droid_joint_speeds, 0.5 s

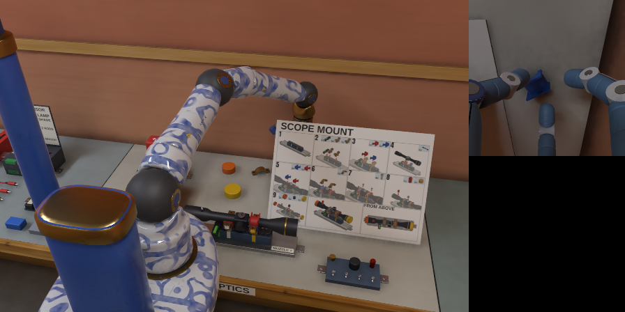R joints 5 70 -46 62 48 66 -18, 604 -261 48, 1 1 -100, 86 -51 0, 40, tips 0 -28 147, 24 14 147, -24 14 147. Torso joints 576. Base. Camera -603 -337 915, 80 19 -57, 22 -98 -3

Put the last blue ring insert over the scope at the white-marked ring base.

[0.03, 0.10, 0.04, -0.05, 0.02, -0.08, 0.02, 0.72, 0.000, 0.000, 0.000, 0.000, 0.000, 0.000, 0.000, 0.000, 0.000, 0.000, 0.000, 0.000, 0.000]
